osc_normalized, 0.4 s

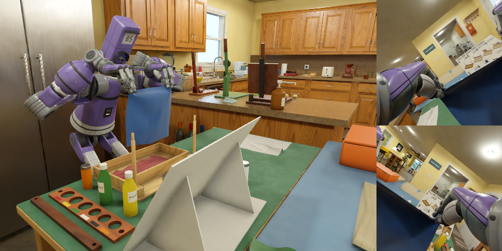R 600 -264 309, 55 0 -84, 84 1 55, 0, tips 13 40 125, 25 49 125, 6 51 126, -11 43 56. L 597 -53 308, 55 1 -84, -84 0 -55, 0, tips 14 -40 126, 24 -47 125, 7 -49 126, -10 -43 56. Base. Camera 1344 -865 424, -60 76 -26, 79 62 1

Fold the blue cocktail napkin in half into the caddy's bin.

[0.000, 0.000, 0.000, 0.000, 0.000, 0.000, 1.00, 0.000, 0.000, 0.000, 0.000, 0.000, 0.000, 0.000, 0.000, 0.000, 0.000, 0.000, 0.000, 0.000, 0.000, 0.000, 0.000, 0.000, 0.000, 1.00, 0.000, 0.000, 0.000, 0.000, 0.000, 0.000, 0.000, 0.000, 0.000, 0.000, 0.000, 0.000, -0.016, -0.378, 0.002]
